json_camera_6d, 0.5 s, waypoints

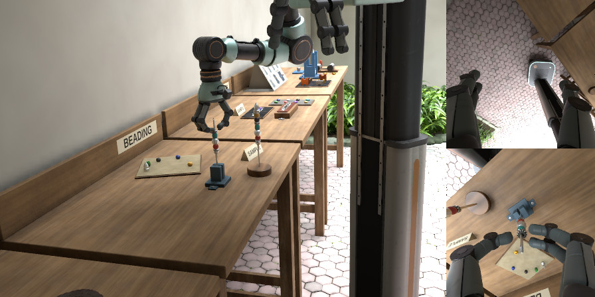R -24 -50 1388, 7 96 28, -76 23 -61, 23, tips 0 -20 129, 12 19 131, -12 20 130. L 112 -154 689, 7 96 28, -44 -22 87, 126, tips 0 75 145, 12 -74 147, -12 -74 147. Base. Camera 501, -7 -96 -28
{"right": {"position": [-0.024, -0.050, 1.388], "rotation": [0.649, 0.173, -0.741, -0.758, 0.232, -0.610], "gripper": 0.023, "thumb": [0.000, -0.020, 0.129], "index": [0.012, 0.019, 0.131], "middle": [-0.012, 0.020, 0.130]}, "left": {"position": [0.112, -0.154, 0.689], "rotation": [-0.896, 0.183, -0.405, -0.439, -0.225, 0.870], "gripper": 0.126, "thumb": [0.000, 0.075, 0.145], "index": [0.012, -0.074, 0.147], "middle": [-0.012, -0.074, 0.147]}, "base": [0.000, 0.000, 0.000]}

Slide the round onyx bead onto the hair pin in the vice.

{"right": {"position": [-0.056, -0.064, 1.424], "rotation": [0.649, 0.173, -0.741, -0.758, 0.231, -0.610], "gripper": 0.022, "thumb": [0.000, -0.020, 0.130], "index": [0.012, 0.019, 0.131], "middle": [-0.012, 0.019, 0.130]}, "left": {"position": [0.113, -0.154, 0.688], "rotation": [-0.896, 0.183, -0.405, -0.439, -0.225, 0.870], "gripper": 0.126, "thumb": [0.000, 0.075, 0.145], "index": [0.012, -0.074, 0.147], "middle": [-0.012, -0.074, 0.147]}, "base": [0.000, 0.000, 0.000]}
